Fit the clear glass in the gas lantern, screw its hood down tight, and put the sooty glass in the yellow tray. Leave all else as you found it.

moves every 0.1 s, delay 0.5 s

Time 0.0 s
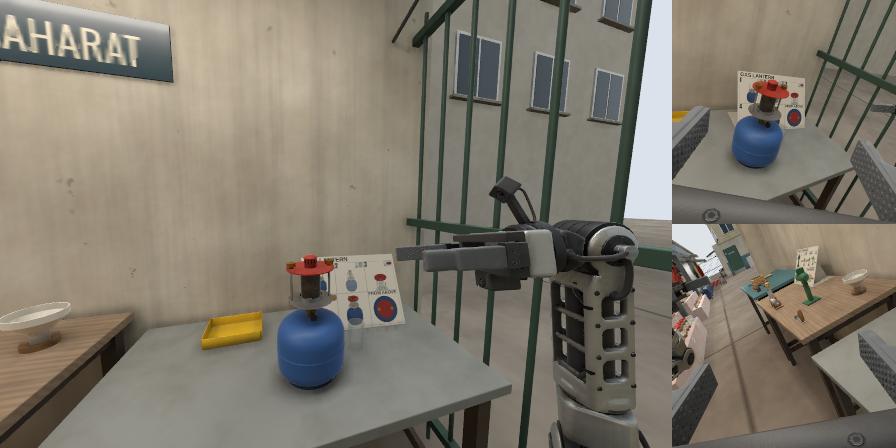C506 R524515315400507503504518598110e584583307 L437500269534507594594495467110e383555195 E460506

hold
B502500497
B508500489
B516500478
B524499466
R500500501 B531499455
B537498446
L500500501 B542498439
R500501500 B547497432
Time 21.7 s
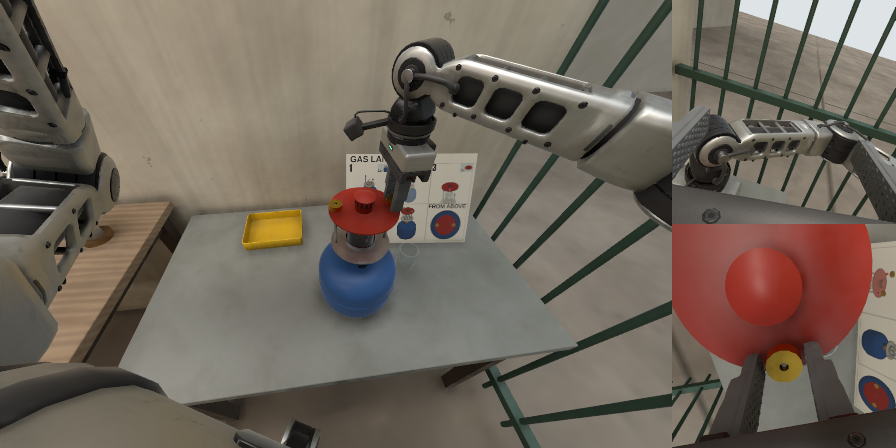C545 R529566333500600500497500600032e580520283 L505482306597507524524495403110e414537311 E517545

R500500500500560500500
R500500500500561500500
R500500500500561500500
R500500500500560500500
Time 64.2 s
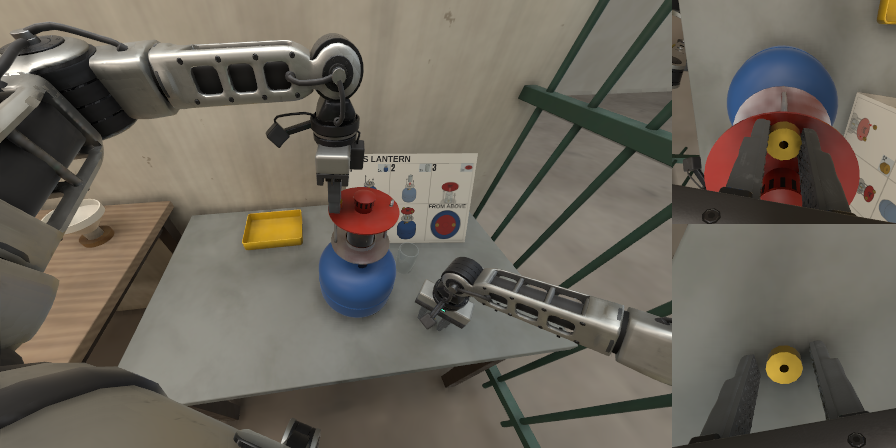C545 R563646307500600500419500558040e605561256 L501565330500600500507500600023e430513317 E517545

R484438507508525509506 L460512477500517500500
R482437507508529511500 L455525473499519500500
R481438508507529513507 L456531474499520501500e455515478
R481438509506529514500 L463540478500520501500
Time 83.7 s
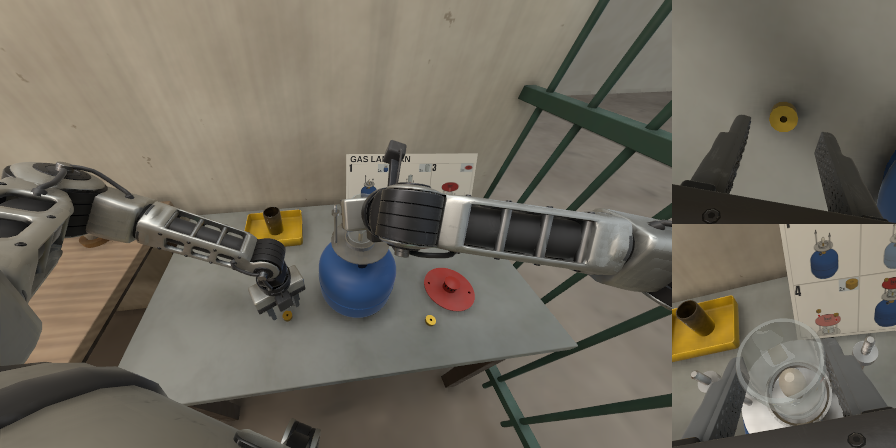C545 R515571334490563577599500513057e591541277 L469636311500600500584500554052e408542307 E517545

R500501500500500500510
R500501500500500500509
hold
hold
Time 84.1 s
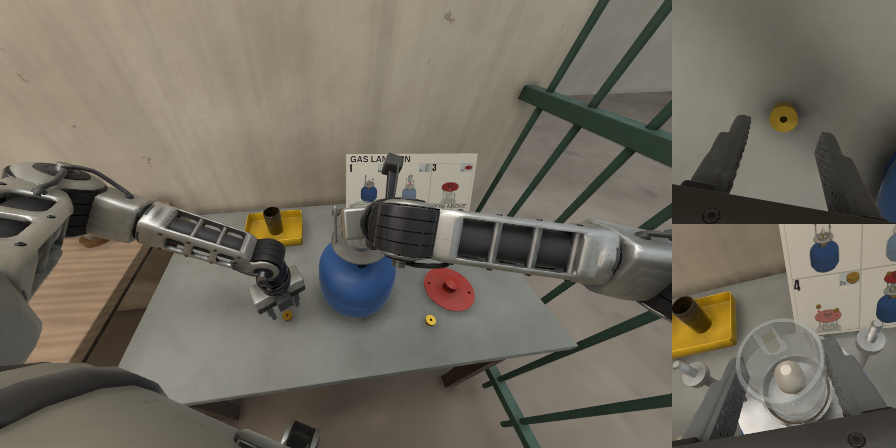C545 R515575334490563577599500513057e591543276 L469636311500600500584500554052e408542307 E517545

R501496495
R502490488e504492500
R503483481
R504480476
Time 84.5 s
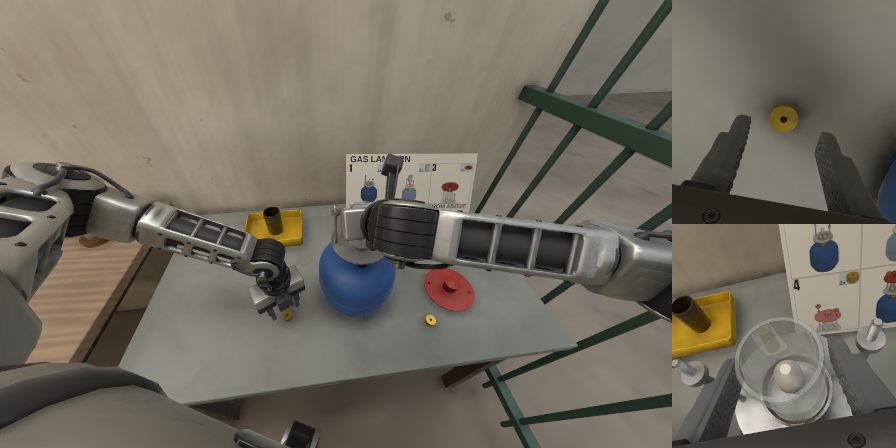C545 R515575334490563577599500513066e591543276 L469636311500600500584500554052e408542307 E517545

R511481476
R522484481
R537489488499500500497
R551495496499499500497
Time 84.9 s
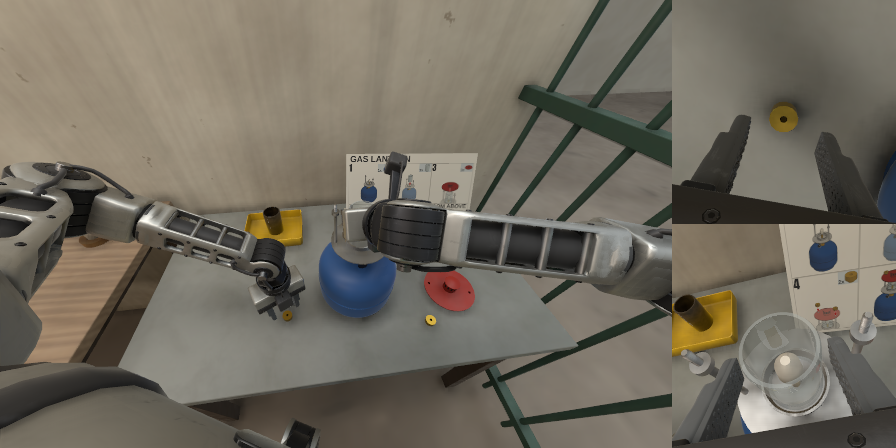C545 R515571329490562577599500513066e592541276 L469636311500600500584500554052e408542307 E517545

R559499501499498499500e551490449
R562501502
R562501502499499500500
R562501501499498500500
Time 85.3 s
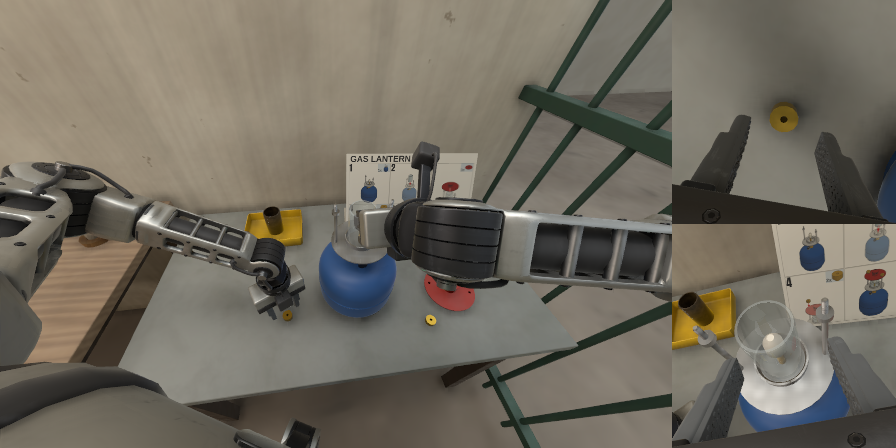C545 R525564321490563577599500513066e602538270 L469636311500600500584500554052e408542307 E517545

R563501502
R562503502499499500500
R557513502499499500500e509492457
R549529501
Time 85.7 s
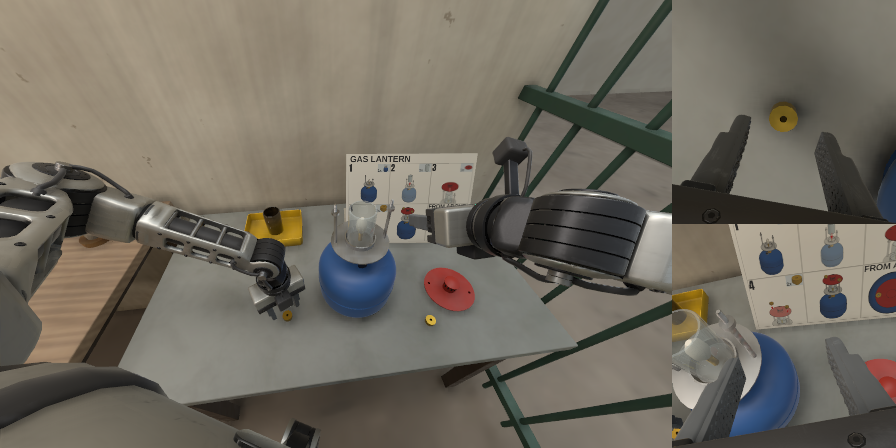C545 R547564321489564576599500515063e617535253 L469636311500600500584500554052e408542307 E517545

R535545501500499500500
R518556500
R506561500500500499500
R501563500
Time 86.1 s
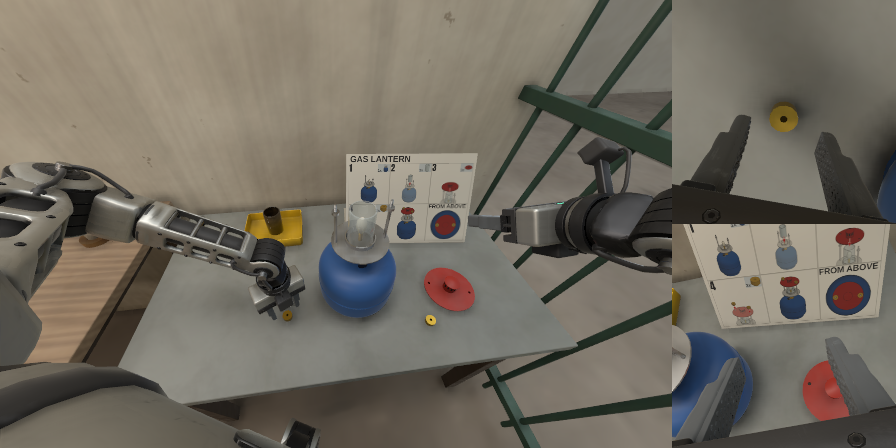C545 R577567322487565575598500517063e628531223 L469636311500600500584500554052e408542307 E517545

R500563500
R499562499e492528510
R499560499e489534507
R499555500e486540500
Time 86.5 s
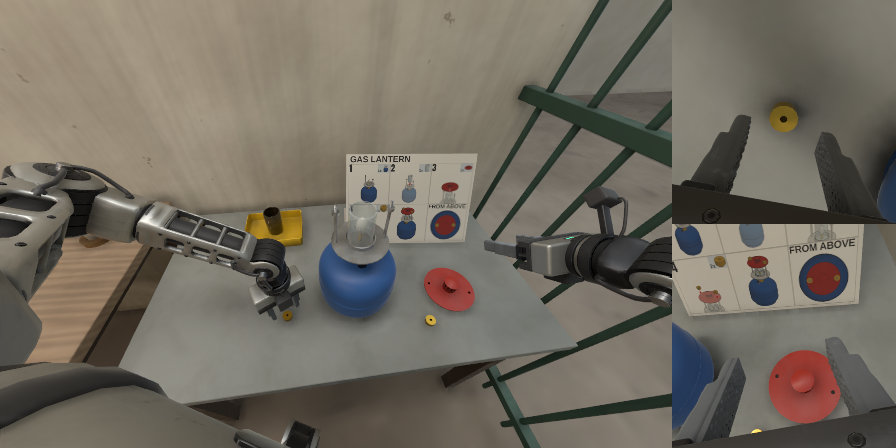C545 R587589322486565575598500518063e628537219 L469636311500600500584500554052e408542307 E517545

R500546499e485537496
R501532499e487527496
R501519500e492516497
hold
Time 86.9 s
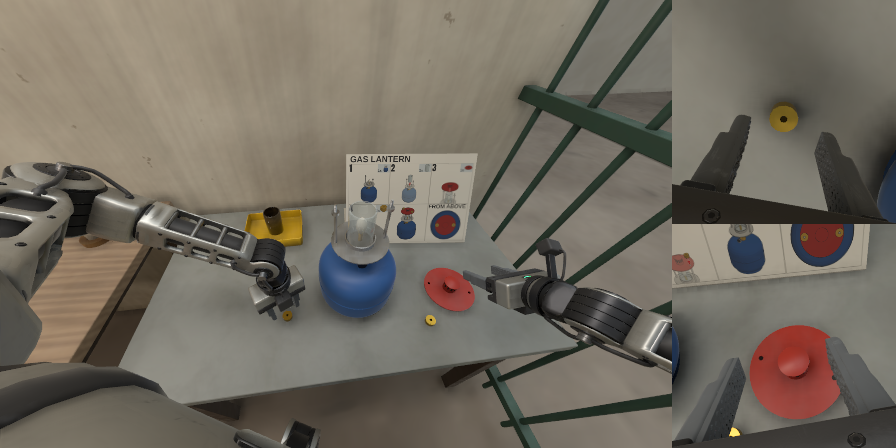C545 R586616322486565575598500518063e625550223 L469636311500600500584500554052e408542307 E517545

R500501500
hold
hold
R499506508 L500507500500500500493
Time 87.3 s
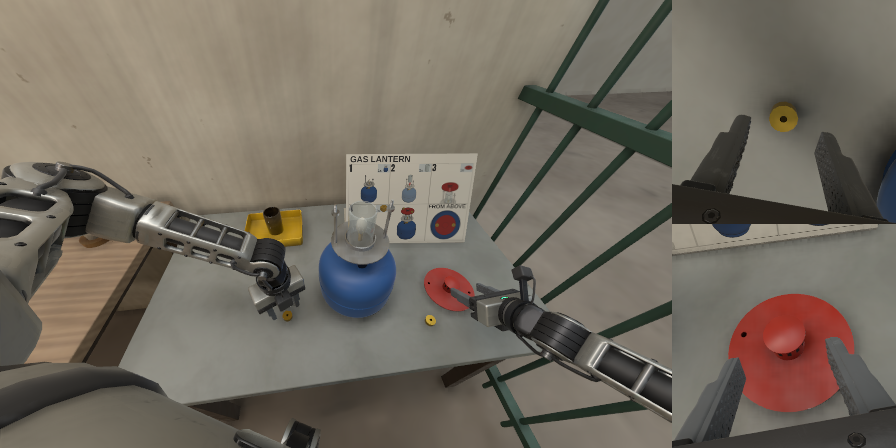C545 R586631321486565575598500518063e619562222 L469636311500600500584500554052e408542307 E517545

R497513516e489514512 L500515500
R495516520e486519514 L499519500
R496516519e485517514 L499518500501500500496
R497514518e486515514 L500516500
R498512515e488512511 L501513500
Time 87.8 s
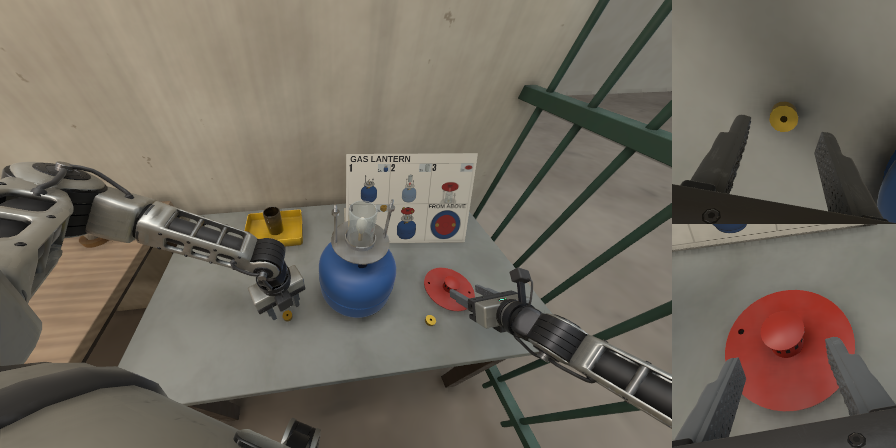C545 R586631322487565575598500518063e619563223 L469636311500600500584500554052e408543307 E517545

R499508508 L500508500
hold
R500500500 L500500500
hold
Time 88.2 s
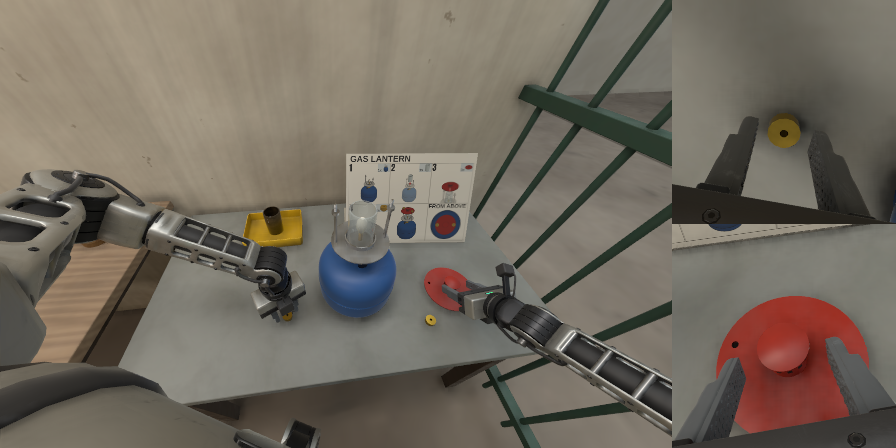C545 R585638330486565575598500518063e612570229 L469644311500600500584500554041e411547307 E517545

R500500500500500500493 L500500500500500500493
hold
R500500500500500500493 L500500500500500500493
hold
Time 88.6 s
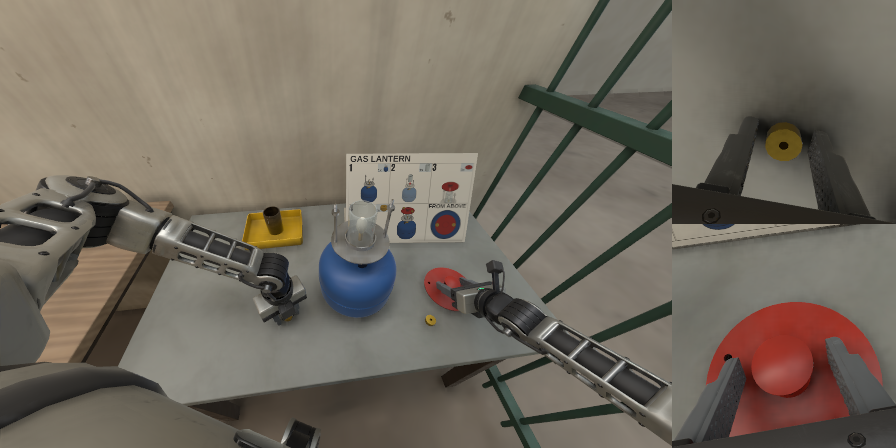C545 R584641333487565575598500518063e611572230 L469646311500600500584500554041e412548307 E517545

R500500500500500500493 L500500500500500500493
hold
R500500500500500500493 L500500500500500500493
hold
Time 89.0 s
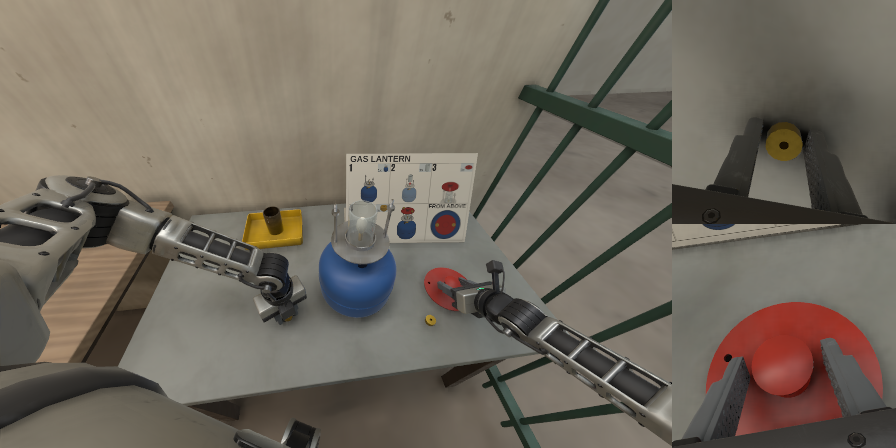C545 R584641333487565575598500518049e611572230 L469646311500600501584500554027e412548307 E517545

hold
hold
R500489500500500500493
R500476500e506494493
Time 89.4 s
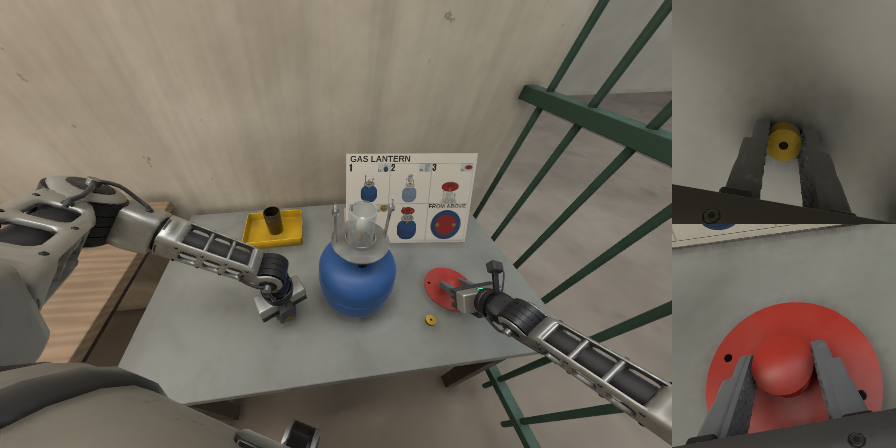C545 R584641333486565575598500518041e611572230 L469646311500600501584500554024e412548307 E517545

R499463501500499500500
R497455500500497500500
R495446500500495500500
R492441500500492500500
R490438500500491500500
R490437500499490500500
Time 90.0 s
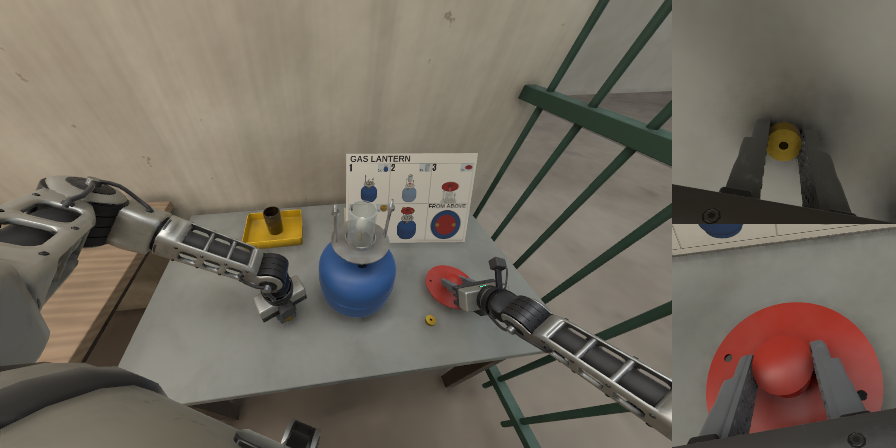C545 R584634333486565575598500518041e613569228 L469647311500600500584500554024e412548307 E517545

R490437500499490500500e512468504
R489436500500490501500e509470506
R487436500500490501500
R485437500500490500500
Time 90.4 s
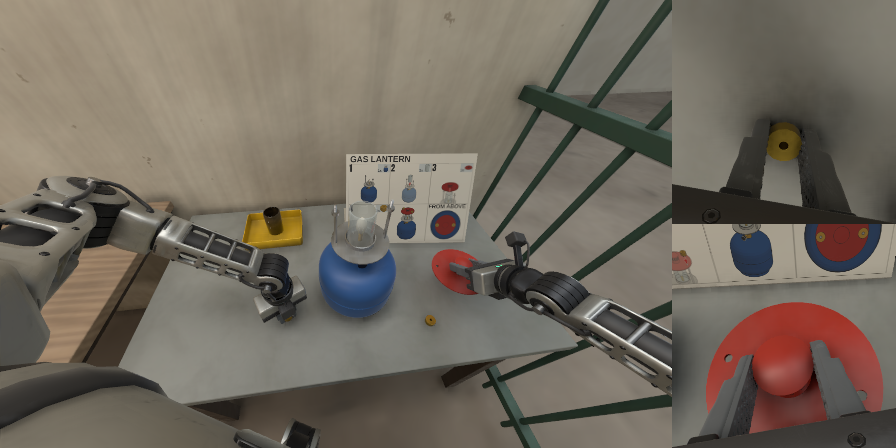C545 R582611333480565573596499526041e621557228 L469647311500600501584500554024e412548307 E517545

R478440500501489500500
R469444500501489501500
R460452500501492501500
R452461501501496500500
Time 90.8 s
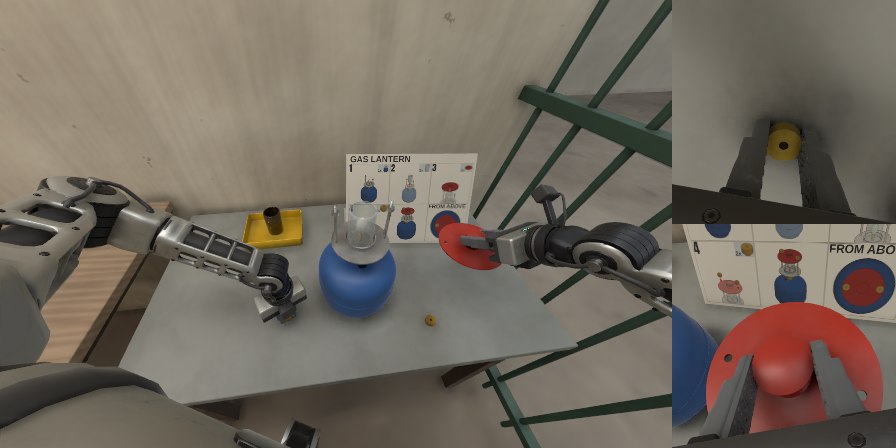C545 R577584333470566569592500540041e625545230 L469647311500600501584500554024e412548307 E517545

R444474501
R439486501e480493541
R437495501
R437499501
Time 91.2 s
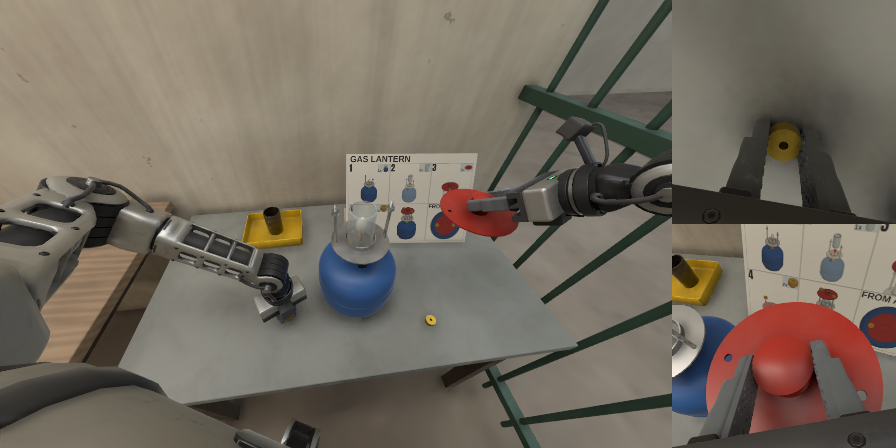C545 R566559332459565564584500554041e624539238 L469647311500600501584500554024e412548307 E517545

R441501500
R449503500
R464509500
R478515500
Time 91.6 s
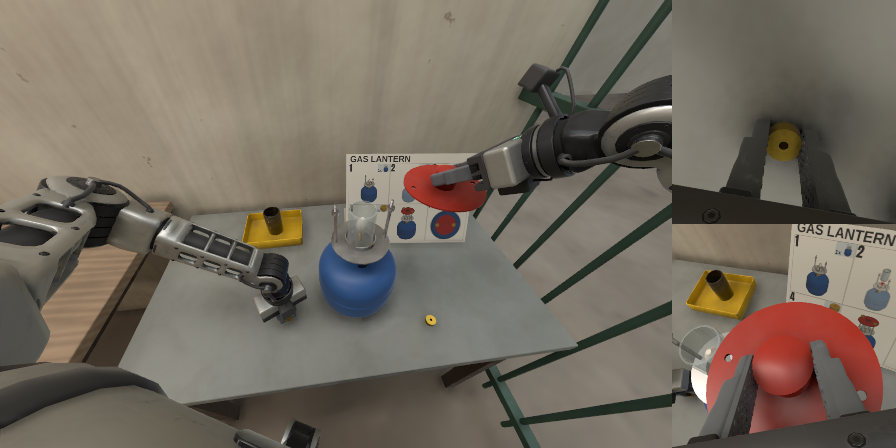C545 R545549333458565564583499555041e618536251 L469646311500600501584500554024e412548307 E517545

R490517500
R496517500
R499510499
R500504499
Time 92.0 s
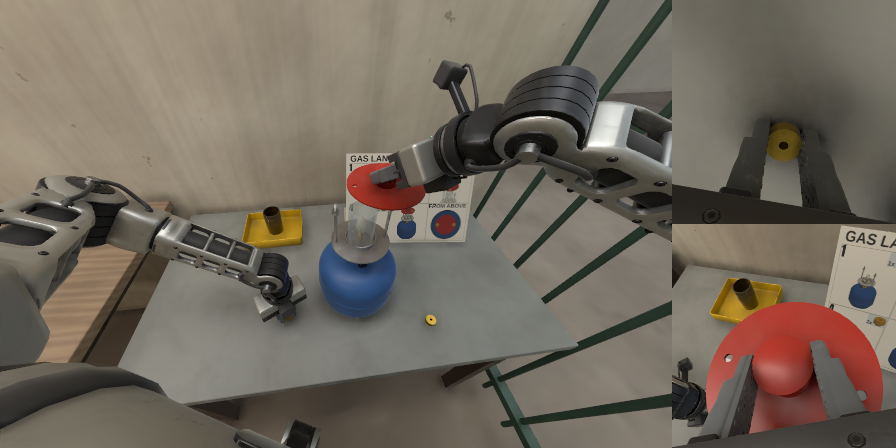C545 R520549333458565564583499555041e605536268 L469646311500600501584500554024e412548307 E517545

hold
hold
hold
R500501500
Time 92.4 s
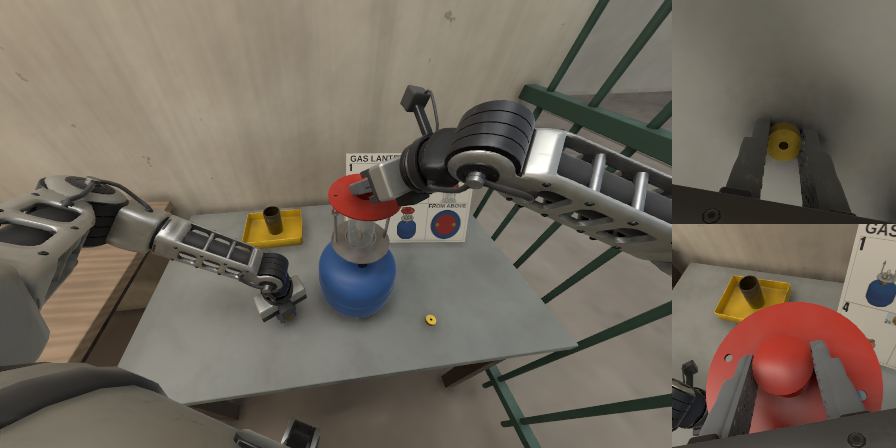C545 R514557333458565564583500555041e601541270 L469646311500600501584500554024e411548307 E517545

R500503500500499500500
R500505500
R500505500
R500505500
R500505500
R500504500
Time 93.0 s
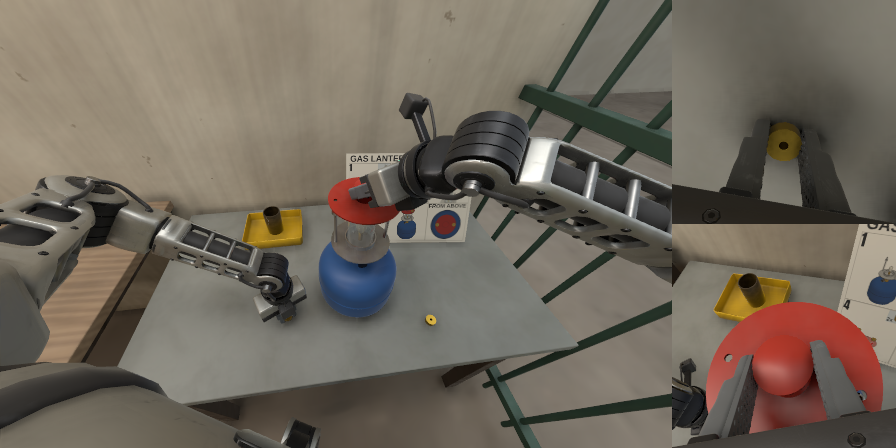C545 R514557333458565564583499555041e601541270 L469646311500600501584500554024e411548307 E517545

R500504500
R500505500
R501505500
R500504500
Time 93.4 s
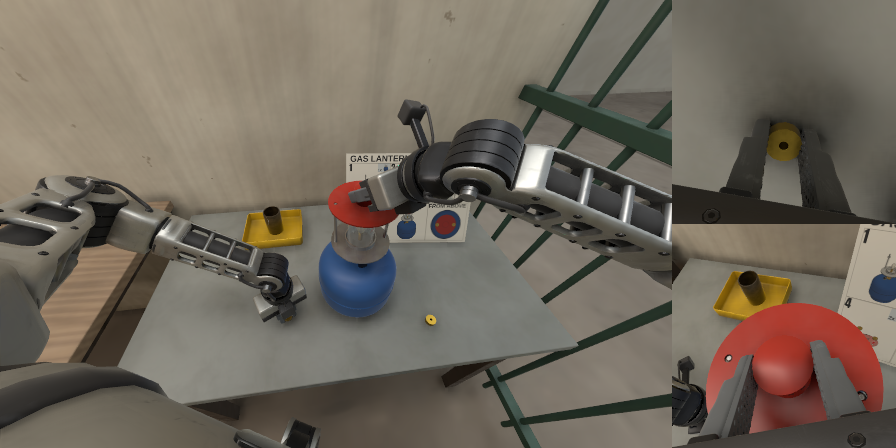C545 R514560333458565563583499556041e601542269 L469646311500600501584500554024e411548307 E517545

R500504500
hold
R500501500
hold
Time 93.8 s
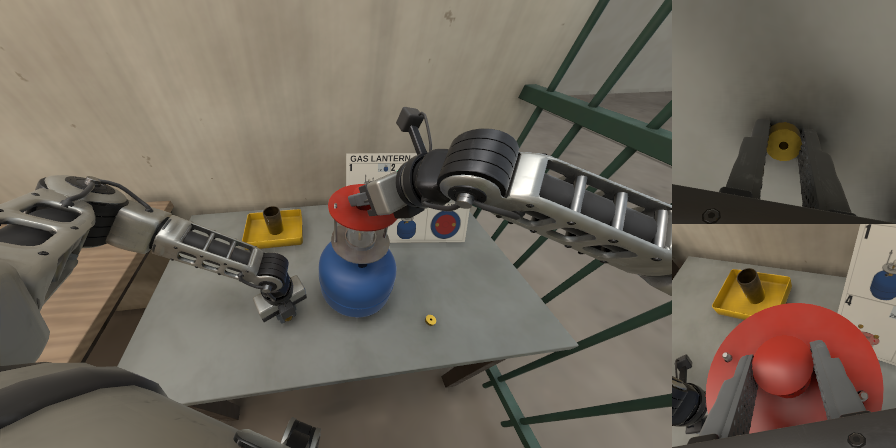C545 R514562333458565563583500556041e601543269 L469646311500600501584500554024e411548307 E517545

hold
R500501500500500500519 L500489500
R501500499 L500476500
R504493494 L500464501500498500500
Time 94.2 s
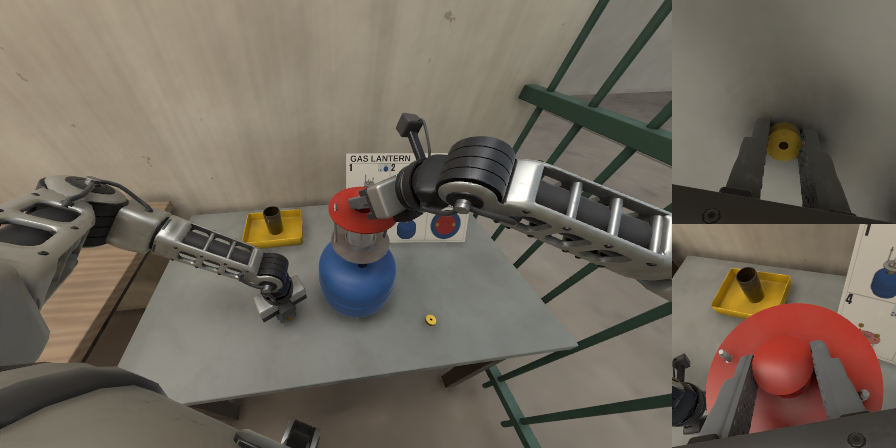C545 R514563333457564563583500556041e601544269 L469646311500600501584500554024e411548307 E517545

R508485488e509488496 L500455500499495500500e488476497
R511479484 L500446500499491500500e486473496
R514478482500500499500 L500441500500489500500e483473493
R519484482500496494500 L500439499500488500500e484474492
R526493483500491489495 L500438500499488500500
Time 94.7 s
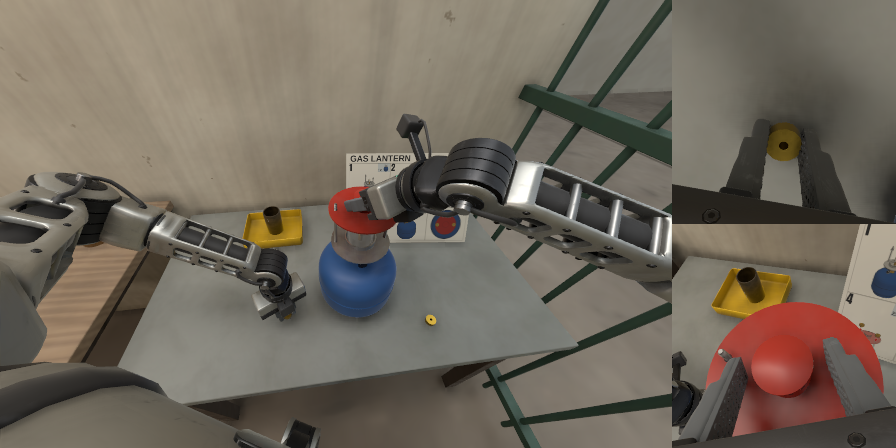C545 R514563333457565563583500556060e602544268 L469639311500600501584500554024e408543306 E517545

R537505483500485482500 L500438500499488500500
R545515483500479476496 L501437500500487501500
R549521483500474473500 L502437501500487501500
R549524484499472473500 L504438502499486500500
